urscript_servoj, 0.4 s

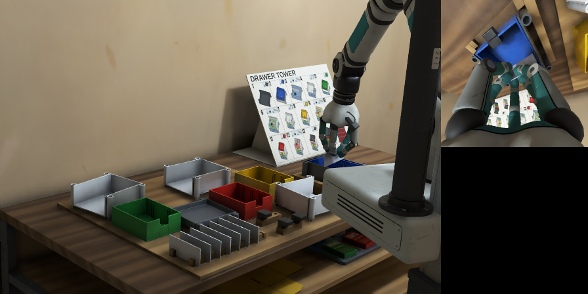R joints 12 37 97 -1 36 -36, 658 -124 915, 18 -5 -98, 89 42 14, 15, tips 0 -20 147, 11 -4 146, 7 11 148, -7 11 149, -11 -4 147. Torso joints 685. Base. Camera -932 890 1447, 89 -37 -28, -37 -93 5
servoj([0.2010, 0.6412, 1.6843, -0.0168, 0.6326, -0.6234])
rq_move(231)
set_thumb([0.000, -0.020, 0.147])
set_index([0.011, -0.004, 0.146])
set_middle([0.007, 0.011, 0.148])
set_ring([-0.007, 0.011, 0.149])
set_little([-0.011, -0.004, 0.147])
set_torso([0.685])
set_base([0.000, 0.000, 0.0000])

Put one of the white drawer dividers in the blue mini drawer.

servoj([0.2394, 0.6860, 1.6226, 0.1150, 0.7085, -0.7509])
rq_move(255)
set_index([0.008, 0.002, 0.143])
set_middle([0.003, 0.005, 0.145])
set_ring([-0.005, 0.006, 0.147])
set_little([-0.009, 0.001, 0.144])
set_base([0.000, 0.000, -0.0001])
